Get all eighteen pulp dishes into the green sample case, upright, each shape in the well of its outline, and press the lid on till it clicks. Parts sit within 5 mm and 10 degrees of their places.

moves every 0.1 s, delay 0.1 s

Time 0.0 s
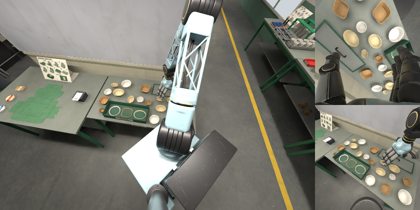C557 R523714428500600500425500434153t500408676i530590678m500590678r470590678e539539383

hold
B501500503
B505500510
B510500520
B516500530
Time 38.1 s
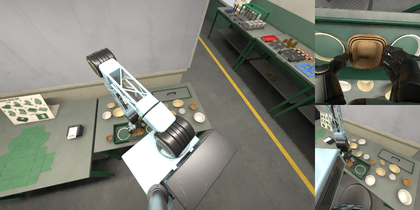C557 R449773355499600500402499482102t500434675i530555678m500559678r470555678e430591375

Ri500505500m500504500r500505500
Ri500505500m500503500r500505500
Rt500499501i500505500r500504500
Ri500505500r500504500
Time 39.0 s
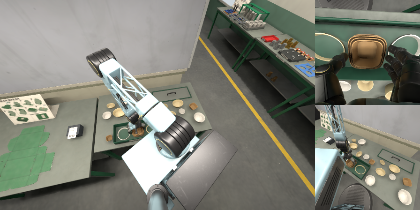C557 R449773355499600500402499482109t500432676i530565679m500564678r470564678e430591375

R520472509500504500500t500501500i500501500m500500499
R535477516500507500500t500503501i500501500m500499500r500498500
R546487522499510500500t500501500i500499500r500499500
R551495524499511500500m500498500r500498500
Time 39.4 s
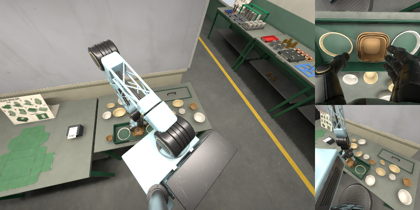C557 R456763359499600500401499487103t500436676i530564679m500562678r470562678e438581379

R552500525500511500500i500500499m500499500r500501500
R552500524500511500500t500499500i500501500r500499500
R551500525500511500500i500499500r500501500
R552500525500511500500
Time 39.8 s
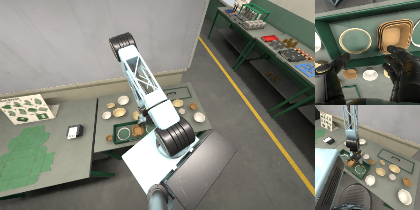C557 R477762368499600500400499502101t500437676i530563678m500561678r470561678e459581394

R552500525500511500500
R552500524500512500500
R552500524500512500500
R552500524500511500500
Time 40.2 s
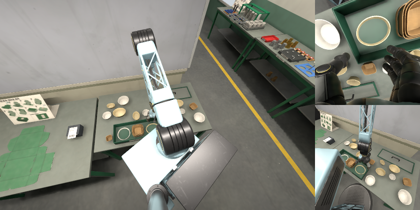C557 R498762378499600500402499518101t500436676i530562678m500561678r470561678e484581404

R552499525500511500500
R552499525500511500500
R552500524500511500500
R551500524500512500500
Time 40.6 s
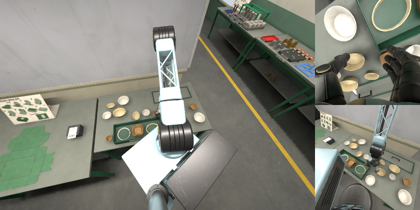C557 R519762388498600500406498534101t500436676i530561678m500561678r470561678e511579408

R551500524500512500500
R552499524500511500500
R552500524501511500500
R552499525501511500500
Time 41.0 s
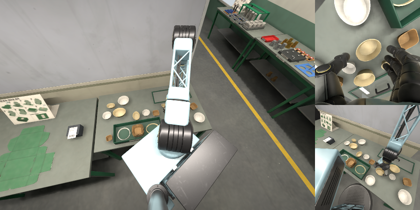C557 R540762398498600500412499548101t500436676i530561678m500561678r470561678e537577406

R551500524500511500500
R552499525500511500500
R551500524500511500500
R552499524501512500500
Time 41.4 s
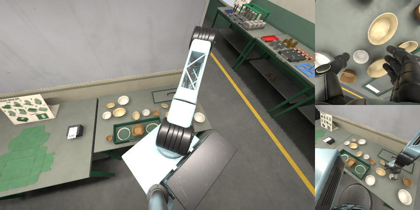C557 R561762408498600500421499561101t500436676i530561678m500561678r470561678e560577400

R551500524501512500500
R551500524501511500500
R551500524500511500500e534510484
R551501524500511500500
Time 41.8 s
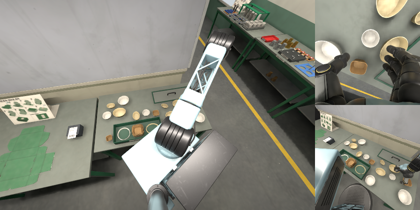C557 R582762417498600501432498573101t500436676i530561678m500561678r470561678e578580392

R548504523501511500500
R543508519501509500500
R532514514501506500500
R520517509501504499500
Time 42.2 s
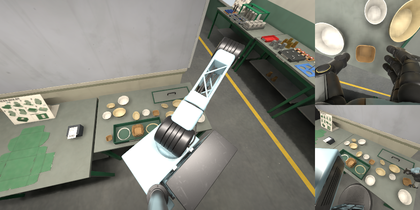C557 R601764426498600501444498583101t500436676i530561678m500561678r470561678e590586387

R508513504
hold
hold
R499499500500500500500
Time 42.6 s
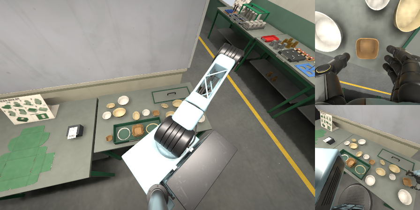C557 R607769429499600501447498585101t500436676i530561678m500561678r470561678e593592386

hold
hold
hold
R498510499t500502500i500499500m500498500r500498500
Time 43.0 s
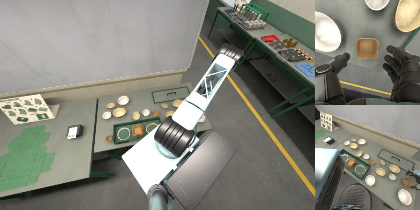C557 R607769429499600501447498585101t500436676i530561678m500561678r470561678e592592387

R497521499500499500500t500505500i500496500m500495500r500495500
R496527499
R498524500t500504500i500496500m500495500r500495500
R498518499i500495500m500495500r500495500
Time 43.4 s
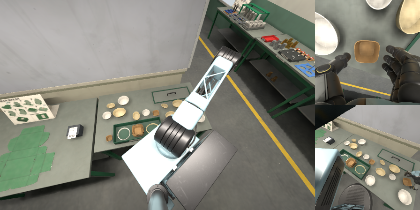C557 R606776429498600501446498584095t500440676i530559678m500557678r470558678e592598388

R499512500501500499500t500502500m500495500r500495500
R499506500t500502500i500495500m500495500r500495500
Rt500503500i500495500m500495500r500495500
R500500500500500500500t500504500i500495500m500495500r500495500
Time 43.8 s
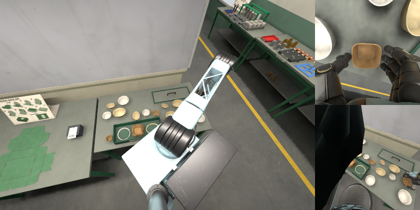C557 R605782429499600502446498584087t500442676i530554678m500552678r470552678e592603390

Ri500495500m500495500r500495500
Rt500505500i500495500m500495500r500495500
Rt500499500i500495500m500500501r500495500
Rt500499500i500495500r500495500
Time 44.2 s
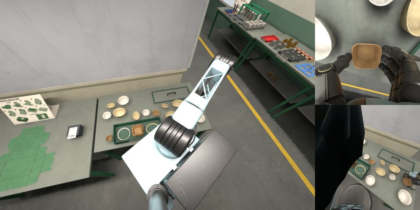C557 R605782429499600502446498584081t500444676i530549678m500548678r470547678e592604390

Ri500495500r500495500
Ri500495500r500495500
Ri500495500m500500499r500501500
Ri500495500r500501500
Rt500503500i500499500m500499499r500499500
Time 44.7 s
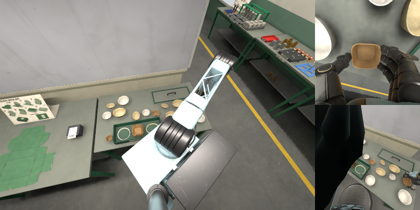C557 R606782429499600502446498584083t500443676i530542678m500549678r470543678e592603390

Rt500507500i500499500m500498500r500496500
Ri500498499m500497500
Rt500507500i500497499m500497500r500496499
Ri500495499m500497500r500495499
R500498499t500506500
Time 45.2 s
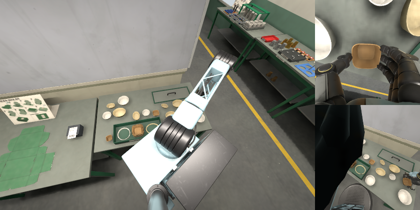C557 R606782429499600502446498584079t500445676i530542678m500547678r470542678e592603390

R500489499
R500477500
R498464500
R494456497
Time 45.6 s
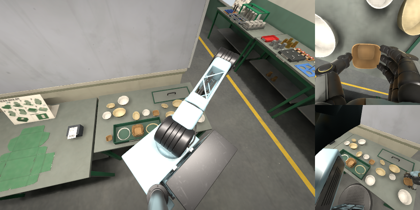C557 R605776429499600502446498584078t500445676i530542678m500546678r470541678e592599389

R483456491500498500500
R470462486499495500500
R458476480499492500500
R451489478499490500500
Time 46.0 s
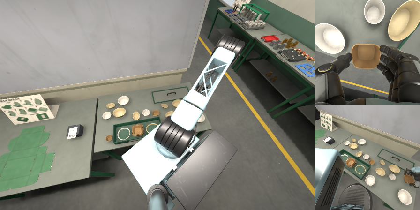C557 R597759425499600502442498582078t500445676i530542678m500546678r470541678e587582387

R448498475499489500500
R448500476499488500500
R447500475499488501500
R448500475499488501500
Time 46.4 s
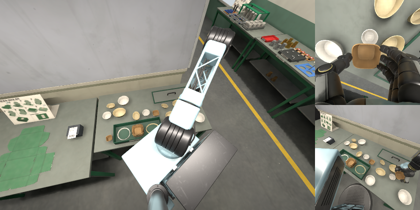C557 R576758415499600502430498571078t500445676i530542678m500546678r470541678e573575392

R448500475500489500500
R447500476500489500500
R447500476499489500500
R448500475499488500500
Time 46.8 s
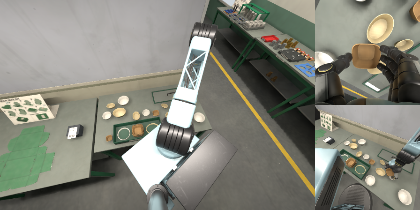C557 R555757405499600502420498559078t500445676i530541678m500546678r470541678e556572399

R448501475499488500500
R447501475500489500500
R448500475500489500500
R448500475500489500500e440504505
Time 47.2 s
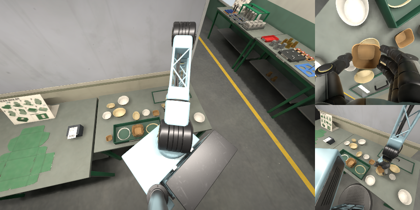C557 R534758395499600501411498546078t500445676i530541678m500546678r470541678e532573405

R449500475499488500500
R448500475499488500500
R448500476500489500500
R447500475500489500500
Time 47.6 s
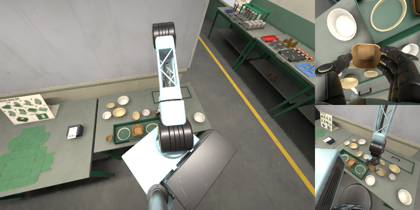C557 R513757385499600500405499530078t500445676i530541678m500546678r470541678e507574406

R448500475500488500500
R448500474500488500500
R448500475500489500500
R448500475500489500500
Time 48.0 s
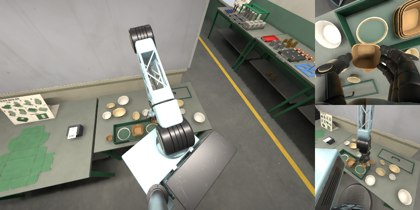C557 R492758375499600500401499514078t500445676i530541678m500546678r470541678e480576401

R448500475500488500500e445500473
R448500475500488501500e447499470
R448499476500489501500e449498466
R449500476500489500500e450498463
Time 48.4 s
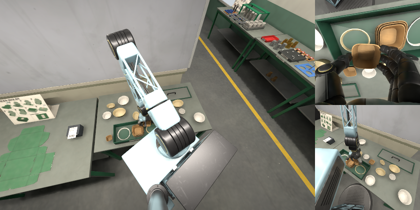C557 R470758365498600500400498498078t500445676i530541678m500546678r470541678e456576390

R452504476500489500500
R457508478500490500500
R469514486500493500500
R481517492500496500500
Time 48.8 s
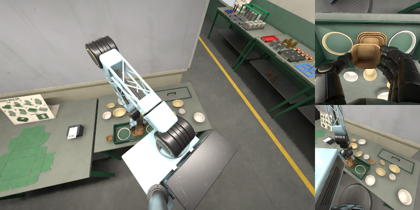C557 R452760356499600500401499484078t500445676i530541678m500546678r470541678e437577375

R492513497
hold
R500500500500500501500
hold
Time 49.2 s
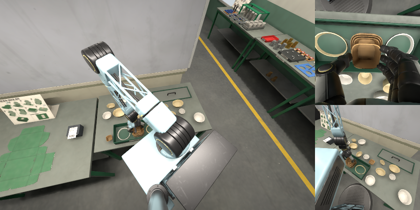C557 R448764355499600500402499482078t500445676i530541678m500546678r470541678e431582372

hold
hold
R500508500
R500516500
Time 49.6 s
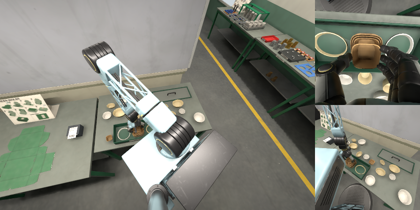C557 R449764355498600500402498481078t500445676i530541678m500546678r470541678e431582372

R501520500
R500516500
R500512500
R500508500
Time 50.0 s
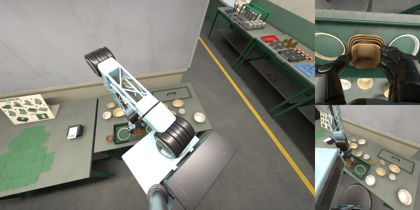C557 R449772355498600500402498481078t500445676i530541678m500546678r470541678e430589374

hold
hold
hold
hold
Rt500494499i500505500m500505500r500505500
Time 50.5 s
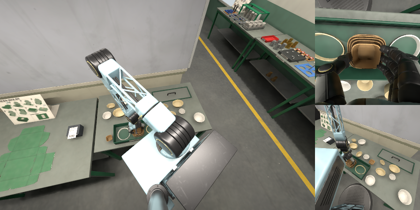C557 R449773355498600500402498481078t500445676i530541678m500546678r470541678e429591374

hold
Rt500494499
Rt500494499i500505500m500505500r500505500
Ri500505500m500505500r500505500
Rt500497500i500505500m500505500r500505500
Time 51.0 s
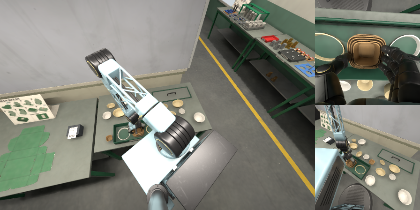C557 R449773355498600500402498481089t500439675i530546678m500551678r470546678e429591374

Ri500505500m500505500r500505500
Ri500505500m500505500r500505500
Rt500499501i500505500m500505500r500505500
Ri500505500r500505500
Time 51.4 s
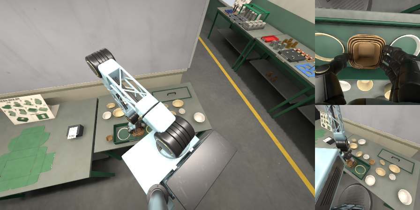C557 R449773355498600500402498481098t500436675i530552678m500557678r470552678e429591374

Rt500499501i500505500r500505500
Rt500498500i500505500r500505500
R500498500t500506500i500498500m500498500r500497500
R502487502t500509500i500495500m500495500r500495500
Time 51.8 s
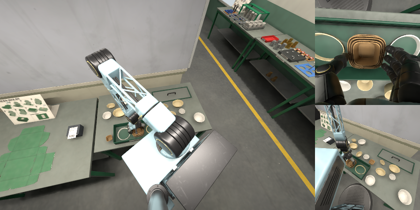C557 R449773355498600500402498481102t500435676i530558678m500560678r470557678e429591374

R506476506i500495500
R516473517i500495500m500495500r500496500
R526479529m500495500
R534488538
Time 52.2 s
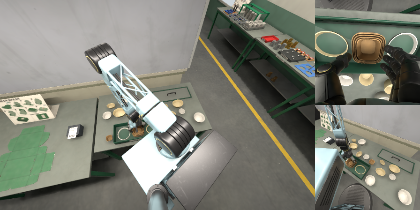C557 R451766358498600500402498481090t500443676i530553678m500556678r470553678e434583376

R537496541t500503500m500497500
R539499541t500502500i500499500m500499500r500499500
R539500542t500505500i500497500m500498500r500497500
R539500542t500502500i500499500m500499500r500499500
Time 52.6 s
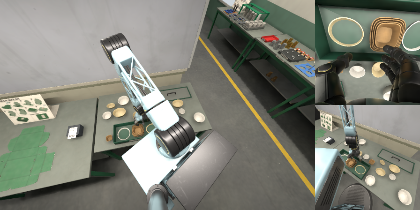C557 R466763374498600500402498481084t500445676i530551678m500552678r470551678e451579388

R538500542t500503500i500499500m500498500r500499500e555497527
R538500541t500501500i500501500m500499500r500501500
R538501541m500500499
R536504539m500501500
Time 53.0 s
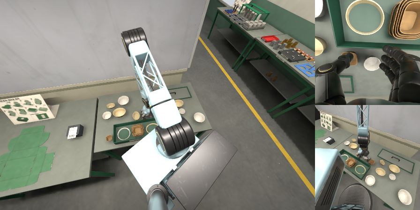C557 R481762390498600499402498481080t500447676i530550678m500551678r470550678e473578399

R532508535m500501500
R523514526
R514517516
R506512506
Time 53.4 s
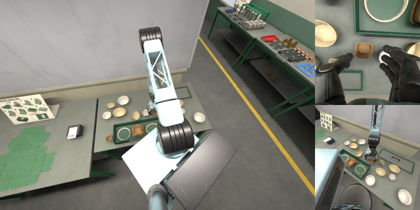C557 R494766404498600499402498481081t500447676i530550678m500551678r470551678e491580406

R501504502
R500500500
hold
hold
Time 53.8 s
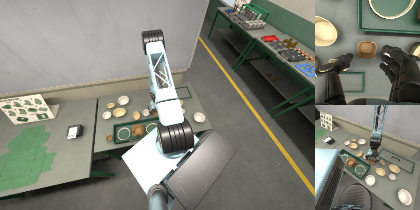C557 R496769406498600499402498481081t500447676i530550678m500551678r470551678e493583407

hold
R499511500
R499523501500501500500
R499528501
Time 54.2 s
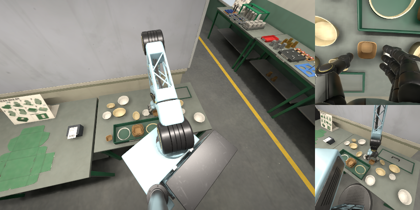C557 R496770406498600500402498481081t500447676i530550678m500551678r470551678e492585408

R500524501
R500518500
R500513500
R500507500
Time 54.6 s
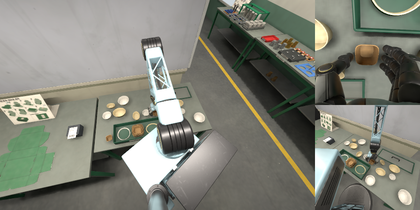C557 R496780407498600499402498482081t500447676i530550678m500551678r470551678e491595410

hold
hold
hold
Rt500502500i500498500m500498500r500498500
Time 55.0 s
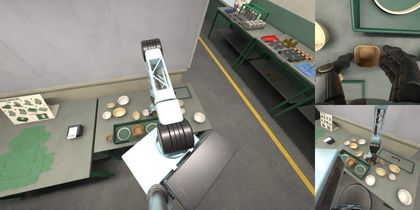C557 R496782407498600499402498482081t500447676i530550678m500551678r470551678e491597410

Rt500505500i500495500m500495500r500495500
hold
Rt500505500i500495500m500495500r500495500
Rt500505500i500495500m500495500r500495500
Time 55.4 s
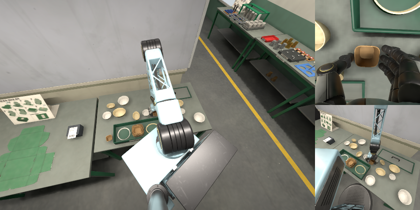C557 R496782406498600500402498482074t500451676i530546678m500547678r470547678e491597410

Rt500505500i500495500m500495500r500495500
Rt500505500i500495500m500495500r500495500
Rt500499500i500495500m500501500r500495500
Rt500499500i500495500r500495500
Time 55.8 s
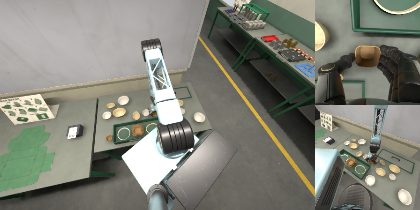C557 R496782406498600500402498482068t500454676i530541678m500545678r470541678e491597410

Ri500499500r500495500
Rr500495500
Rt500502500i500499500m500499500r500500499
Rt500505500i500497500m500498500r500499500
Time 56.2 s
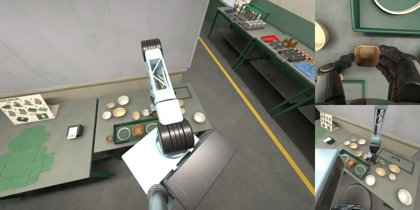C557 R496782406498600500402498482070t500452676i530540678m500546678r470538678e491597410

Rt500507499i500496499m500496499
Rm500497500r500497500
Rt500506499i500496499m500497500r500496499
Rt500506499r500495499
Ri500496500m500497500
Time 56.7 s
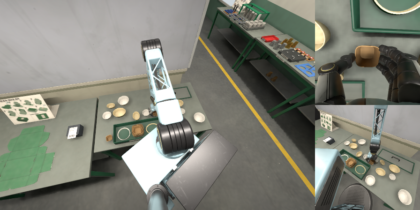C557 R496782406498600500402498482067t500454676i530539678m500544678r470538678e491597410

Rr500496500
hold
hold
R500489500
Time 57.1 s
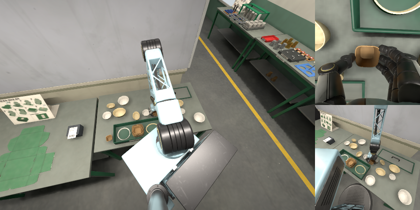C557 R496782406498600500402498482066t500454676i530538678m500543678r470537678e491597410

R500477499
R498463498
R496457495
R487457486
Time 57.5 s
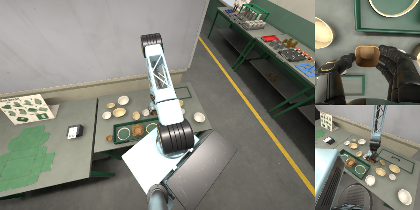C557 R495771406498600500402498482066t500454676i530538678m500543678r470537678e491588408

R478463475
R468477464
R463489459
R461498457
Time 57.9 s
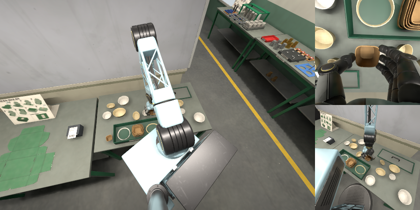C557 R485758395498600500402498482066t500454676i530538678m500543678r470537678e482574401

R461500458
R461501457e450503476
R461500456
R461500456
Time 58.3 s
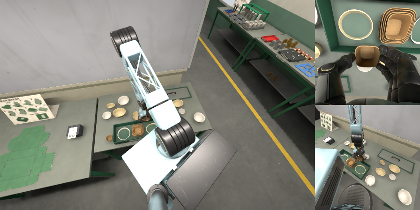C557 R470758378498600500402498483066t500454676i530538678m500543678r470537678e460574391

R462501457
R464504460
R468508464
R477514474
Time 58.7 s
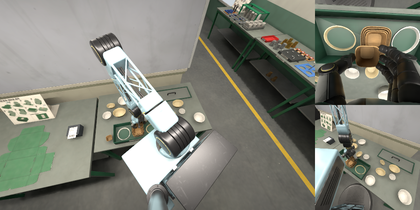C557 R455759361498600500402498482066t500454676i530538678m500543678r470537678e441576378

R486518484
R495513494
R499505499
hold
